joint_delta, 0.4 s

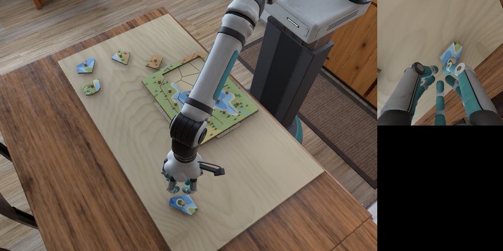R joints -26 69 51 -1 50 42, 742 335 72, 16 6 -98, 96 -26 14, 24, tips 0 -20 147, 19 -6 147, 11 16 146, -12 17 146, -19 -6 147. Torso joints 844. Base. Camera 893 624 907, -28 -45 -85, -83 55 -1

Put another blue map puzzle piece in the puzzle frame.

R483618312510550462500t500500500i500500500m500500500r500500500l500500500 B500500500
